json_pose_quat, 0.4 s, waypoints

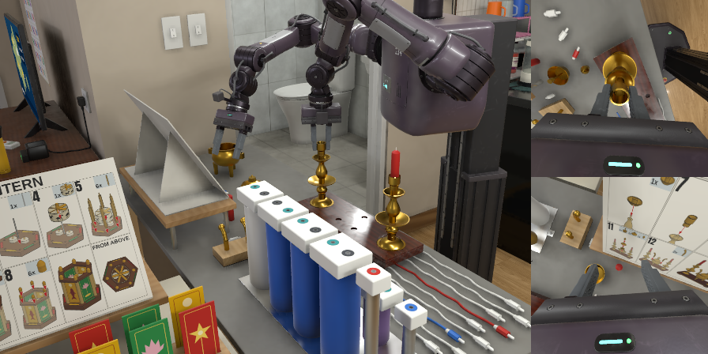R 571 -166 214, 35 35 -87, 71 -71 0, 68. L 296 -127 219, 0 1 -100, -98 18 0, 28. Base. Camera 665 1242 733, -13 -91 -39, -98 17 -5
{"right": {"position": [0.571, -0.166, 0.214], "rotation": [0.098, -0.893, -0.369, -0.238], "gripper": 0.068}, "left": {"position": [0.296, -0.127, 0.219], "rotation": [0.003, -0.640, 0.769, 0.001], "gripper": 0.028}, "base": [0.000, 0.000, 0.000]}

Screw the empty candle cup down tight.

{"right": {"position": [0.572, -0.166, 0.214], "rotation": [0.098, -0.892, -0.373, -0.237]}, "left": {"position": [0.296, -0.127, 0.217], "rotation": [0.003, -0.251, 0.968, 0.000], "gripper": 0.000}, "base": [0.000, 0.000, 0.001]}
